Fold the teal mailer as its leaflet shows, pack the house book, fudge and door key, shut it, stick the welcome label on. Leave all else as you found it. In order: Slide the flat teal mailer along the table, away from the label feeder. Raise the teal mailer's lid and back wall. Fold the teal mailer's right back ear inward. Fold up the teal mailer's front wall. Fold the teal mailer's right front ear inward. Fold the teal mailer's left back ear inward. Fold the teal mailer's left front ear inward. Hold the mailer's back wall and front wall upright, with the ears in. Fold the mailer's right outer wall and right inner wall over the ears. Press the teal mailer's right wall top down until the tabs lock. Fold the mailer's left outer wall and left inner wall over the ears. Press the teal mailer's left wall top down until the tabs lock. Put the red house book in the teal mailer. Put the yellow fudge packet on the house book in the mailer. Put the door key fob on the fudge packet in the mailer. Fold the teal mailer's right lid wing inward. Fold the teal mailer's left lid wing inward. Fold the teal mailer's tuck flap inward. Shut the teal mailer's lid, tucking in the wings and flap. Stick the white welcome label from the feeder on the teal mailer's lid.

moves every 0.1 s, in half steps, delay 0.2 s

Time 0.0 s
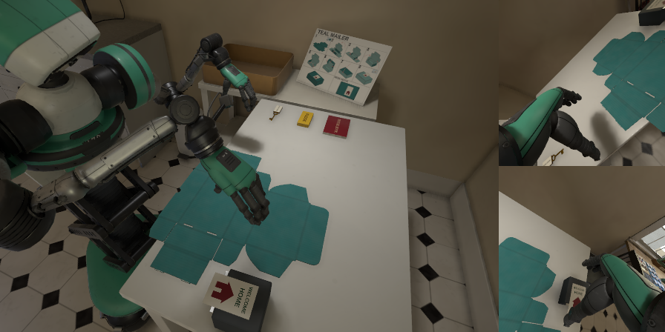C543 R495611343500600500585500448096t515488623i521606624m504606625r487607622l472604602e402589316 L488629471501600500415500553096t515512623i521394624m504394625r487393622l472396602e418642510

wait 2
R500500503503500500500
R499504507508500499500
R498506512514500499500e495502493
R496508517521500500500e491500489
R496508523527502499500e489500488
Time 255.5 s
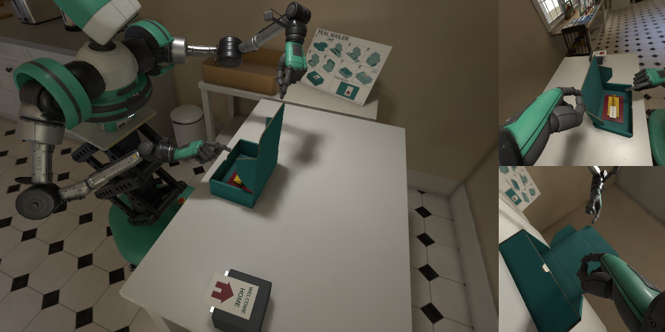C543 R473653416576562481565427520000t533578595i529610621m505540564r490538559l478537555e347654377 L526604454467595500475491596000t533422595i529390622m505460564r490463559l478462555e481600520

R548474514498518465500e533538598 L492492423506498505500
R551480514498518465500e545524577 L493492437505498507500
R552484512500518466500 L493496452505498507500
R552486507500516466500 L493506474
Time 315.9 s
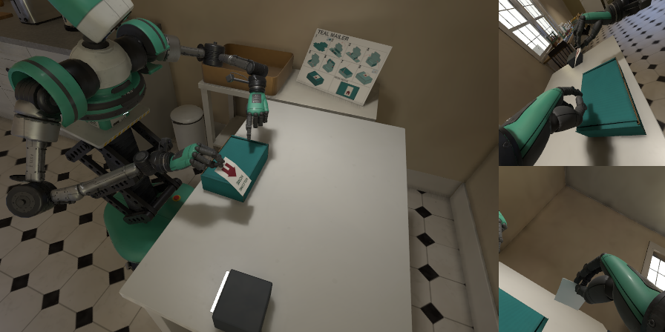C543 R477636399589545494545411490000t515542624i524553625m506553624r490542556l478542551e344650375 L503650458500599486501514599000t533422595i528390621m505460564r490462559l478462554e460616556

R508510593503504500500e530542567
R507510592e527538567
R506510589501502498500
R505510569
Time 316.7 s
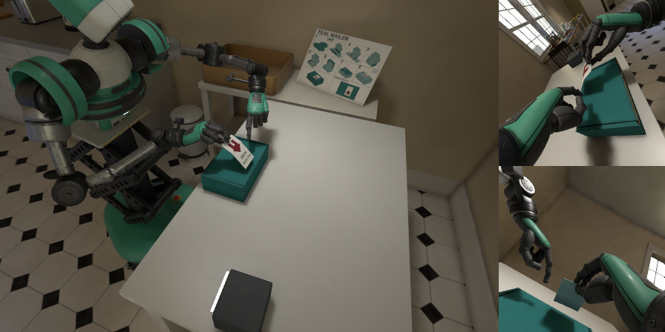C543 R480639430589544491543411488000t515542624i524553625m506553624r490542556l478542551e354663396 L503650458500599486501514599000t533422595i528390621m505460564r490462559l478462554e460616556

R502506504
R507518511
R505524512
R504522508
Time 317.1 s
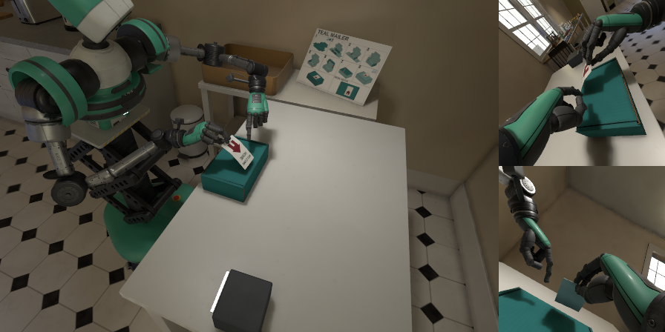C543 R480640430589544492543411488000t515542624i524553625m506553624r490542556l478542551e354663396 L503650458500599486501514599000t533422595i528390621m505460564r490462559l478462554e460616556

R500518503 L496500486
R497516500 L491500461
R492518501 L486504442
R486524504 L485508440
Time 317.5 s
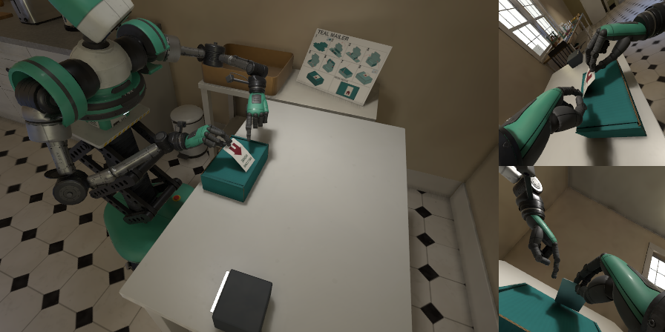C543 R481644432589544492543411488000t515542624i524553625m506553624r490542556l478542551e354664398 L503650456500599486501514599000t533422595i528390621m505460564r490462559l478462554e460616556

R484528507 L487512450
R484530507 L491512461
R485528506 L493516471
R488528505 L494518482
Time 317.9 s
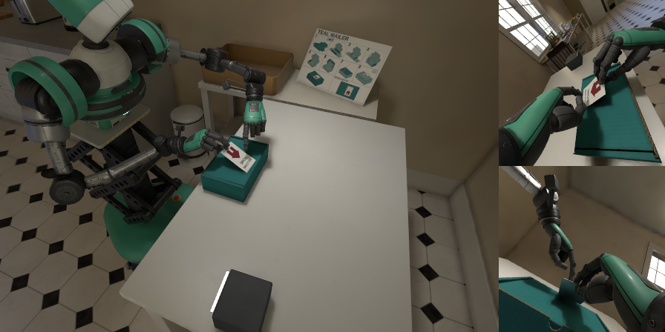C543 R478649433589544492543411488000t515542624i524553625m506553624r490542556l478542551e351664399 L500652445499599486501514599000t533422595i528390621m505460564r490462559l478462554e463619548

R491522505 L498526490
R493516505 L500536497
R496510502 L500542500
L500536500
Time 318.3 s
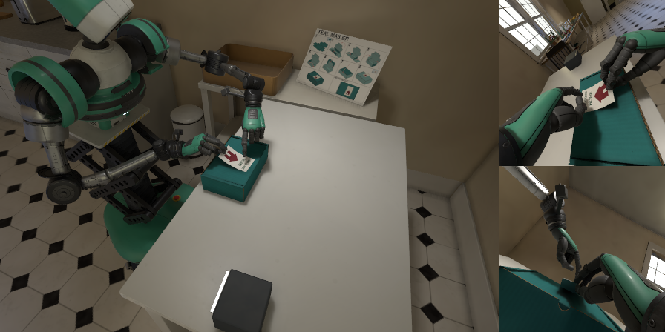C543 R476654434589544492543411488000t515542624i524553625m506553624r490542556l478542551e348664399 L500657441500599486501514599000t533422595i528390621m505460564r490462559l478462554e464621545

L498528499
L500522500e499500502
L499516502
R500500500
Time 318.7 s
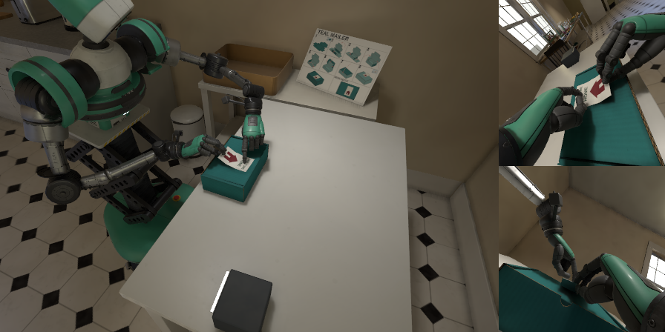C543 R475655434589545492543411488000t515542624i524553625m506553624r490542556l478542551e347664399 L499664441500599485501515599000t533422595i528390621m505460564r490462559l478462554e463624545

L500506500
L500504500503500500500i500502501
L500504500
L500506500i500503502
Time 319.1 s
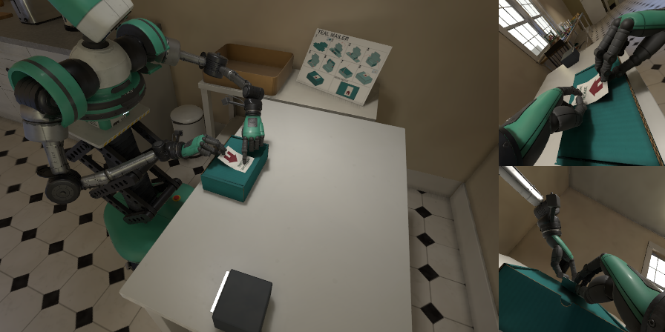C543 R475655434589544492543411488000t515542624i524554625m506553624r490542556l478542551e347663399 L499664441500599485501515599000t533422595i529388620m505460564r490462559l478462554e462623545

L500508500
L500510500
hold
Li499504501
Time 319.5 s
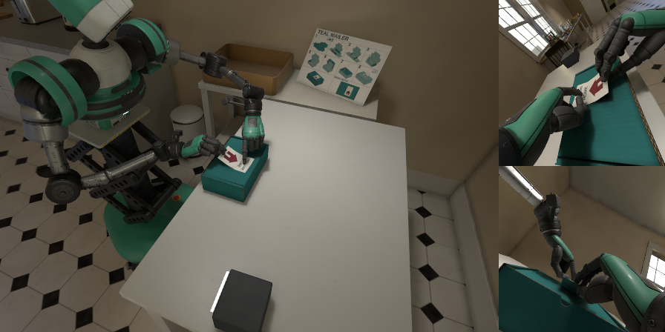C543 R475655434589544492543411488000t515542624i524554625m506553624r490542556l478542551e347663399 L499664441500599484501516599000t533422595i529389621m505460564r490462559l478462554e462623545

hold
Li499503501
Rt500504498i499498499m500498498 Li499504502
Rt499500500i500499500m500499500
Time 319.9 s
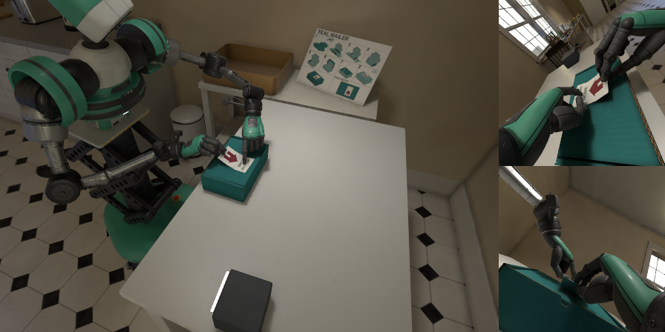C543 R475655434589544492543411488000t515542624i524554625m506553624r490542556l478542551e347663399 L499665441500599484501516599000t533422595i529389621m505460564r490462559l478462554e462623545

Rt500499500i500501500m500501500 Li499505502
Rt500499500i500502500m500502500 Li499504501
Rt500498500i500503500m500503500 Li499504501
Rt500497500i500504500m500504500 Li499505502
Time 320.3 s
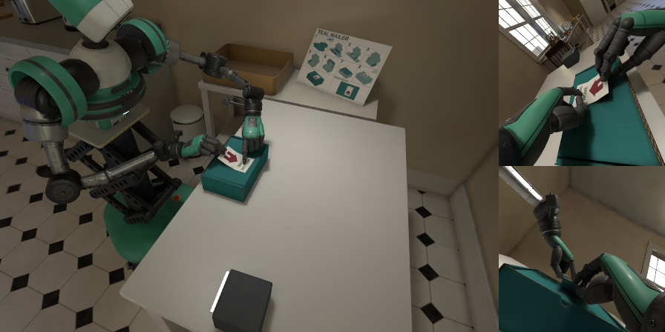C543 R475655434589544492543411488000t515540624i524554626m506553624r490542556l478542551e347663399 L499664441500599484501516599000t533422595i529389621m505460564r490462559l478462554e462623545

Rt500492500i500507500m500507501r500500503l500499501
Rt500491500r500499504l501498505 Li499506502
Rt500492500m500504501r500497504l500499504
Rt500494500r500499505l500499503
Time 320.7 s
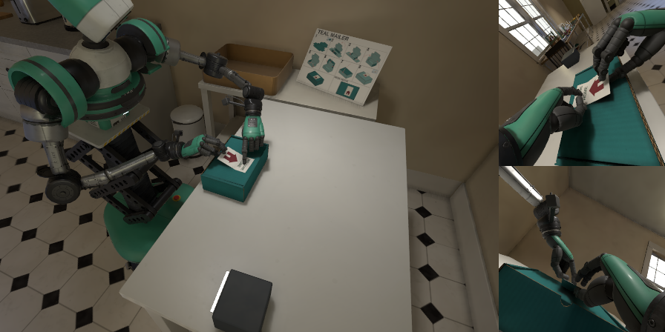C543 R475655434589544492543411488010t515534624i524560625m506559624r490542558l478541552e347663399 L499665441500599484501516599000t533422595i529389621m505460564r490462559l478462554e462623545

Rr500499505l500500502
Rt499499500m500501500
Rl501500502
Rt499502500r500500501 Li498506502
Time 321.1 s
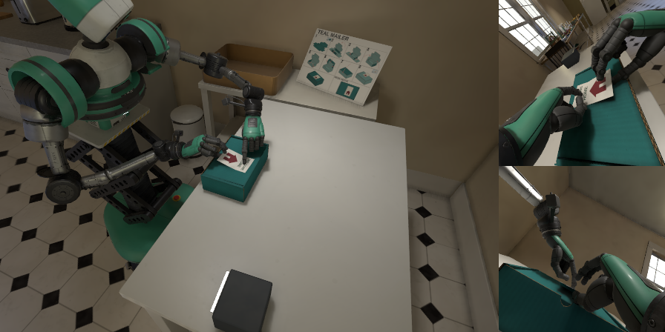C543 R476655434589544492543411488019t515527624i524563625m506562625r490540564l478540556e347663399 L499665441500599484501516599000t533422595i529389621m505460564r490462559l478462554e462623545

Rr500500501l500500502
Rt499503500
Li499507503
Rl501499501
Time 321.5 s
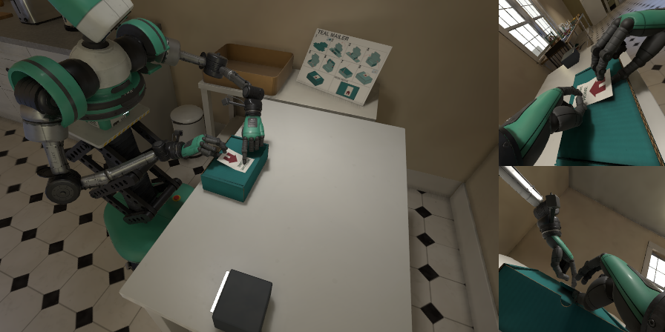C543 R475655434589544492543411488018t515529624i524563625m506562625r490540566l478540559e347663399 L499665441500599484501516599000t533422595i529390621m505460564r490462559l478462554e462623545

Rt500501500
Rt500501500
R503502500
hold
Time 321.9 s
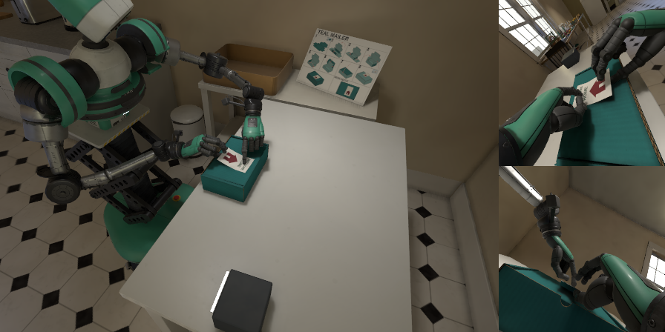C543 R475655434589544492543411488016t515531624i524563625m506562625r490540566l479539560e347663399 L499664441500599484501516599000t533422595i529390621m505460564r490462559l478462554e462623545

R503500500
hold
R500500500
R492500504
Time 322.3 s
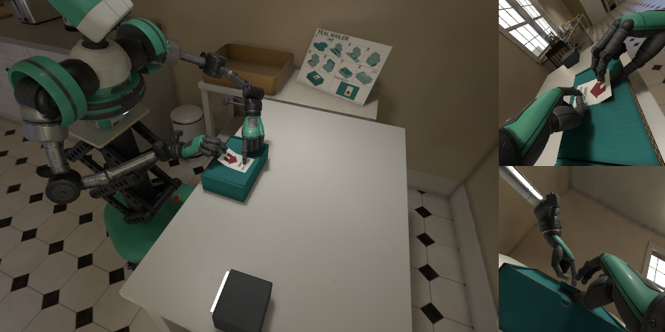C543 R476656434589544492543411488016t515532624i524563625m506562625r490540566l479539560e347663399 L499664441500599484501516599000t533422595i529390621m505460564r490462559l478462554e462623545

R481500507
R469498508
R458494506 L500510503
R446492499 L495510506i496506502
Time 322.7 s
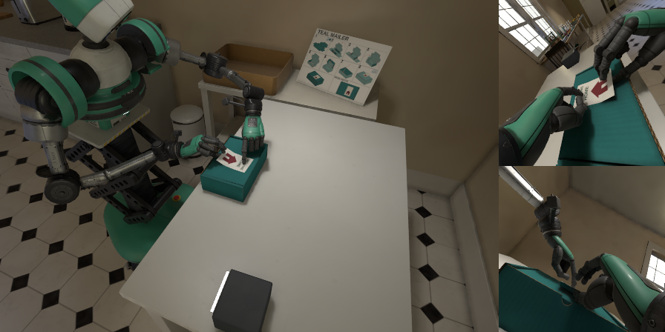C543 R474656435589545492543411488017t514530625i524563625m506562625r490540566l479539560e346663399 L499664441499599484501516599000t533422595i531390621m505460564r490462559l478462554e462623545

R445492491 L488510508
R465496492 L481510510
R487498497 L474510512
L467510517
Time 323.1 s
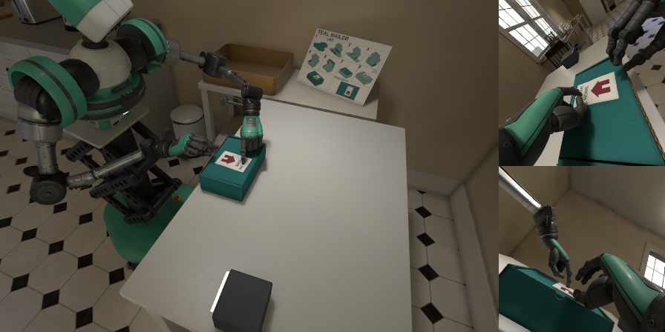C543 R463654434589545492543411488016t515531624i524563625m506562625r490540566l479539560e338661397 L498664442500599484501516599000t533422595i527389621m505460564r490462559l478462554e462623546

L463510519i501508503
L460510519
L459510518i502509503
L459512518
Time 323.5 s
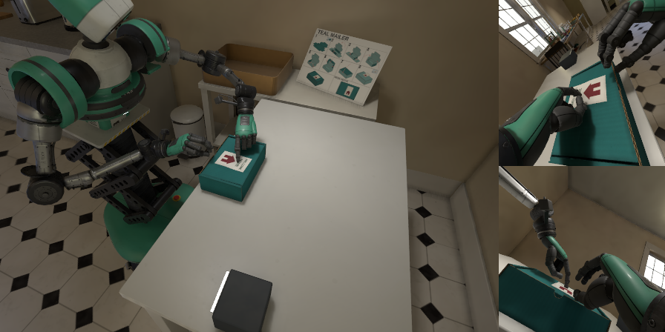C543 R463654434589545492543411488016t515531624i524563625m506562625r490540566l479539560e336660396 L492664444500599484500516599000t533422595i525388621m505460564r490462559l478462554e460623551

L460512519
L462510518i503509503
L466510516
L470510514i504510503
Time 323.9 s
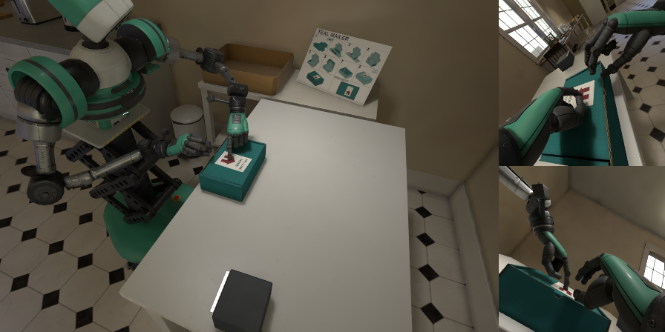C543 R463654434589545492543411488016t515531624i524563625m506562625r490540566l479539560e336660396 L484665448500599483500517599000t533422595i526389621m505460564r490462559l478462554e457622556

L477510512
L485510508
Li502509502
hold
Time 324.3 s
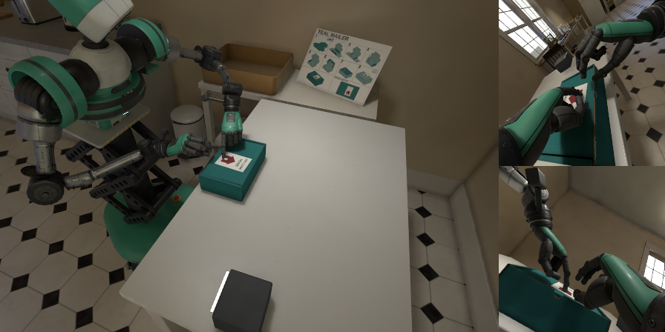C543 R463654434589544492543411488016t515531624i524563625m506562625r490540566l479539560e336660396 L479665450500599483500517599000t533422595i529390621m505460564r490462559l478462554e455622560

L496510502
hold
L500504500i501510503
L503496500
L503482500
L500472506504500498500
